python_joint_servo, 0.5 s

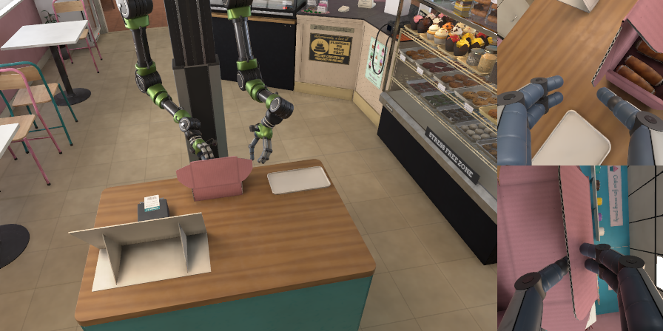R joints -33 -11 87 -34 -25 39, 539 5 183, 95 31 10, -11 -1 99, 1, tips 0 -8 144, 12 8 146, -12 12 147. L joints 13 10 89 38 -111 12, 576 205 183, 54 -37 -76, -79 -53 -30, 42, tips 0 30 145, 12 -29 147, -12 -29 147. Torso joints 782. Base. Camera 1808 11 1123, -78 10 -62, 16 99 -4
right.servo_j([-0.581, -0.198, 1.527, -0.592, -0.439, 0.678])
right.gripper.move(0.001)
right.move_thumb(0.000, -0.008, 0.144)
right.move_index(0.012, 0.008, 0.146)
right.move_middle(-0.012, 0.012, 0.147)
left.servo_j([0.235, 0.168, 1.553, 0.671, -1.932, 0.205])
left.gripper.move(0.042)
left.move_thumb(0.000, 0.030, 0.145)
left.move_index(0.012, -0.029, 0.147)
left.move_middle(-0.012, -0.029, 0.147)
torso.move(0.782)
base.move(0.000, 0.000, 0.000)

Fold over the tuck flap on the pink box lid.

right.servo_j([-0.581, -0.193, 1.514, -0.604, -0.433, 0.692])
right.gripper.move(0.000)
right.move_thumb(0.000, 0.001, 0.139)
right.move_index(0.012, 0.001, 0.142)
right.move_middle(-0.012, -0.004, 0.140)
left.servo_j([0.235, 0.171, 1.550, 0.671, -1.932, 0.205])
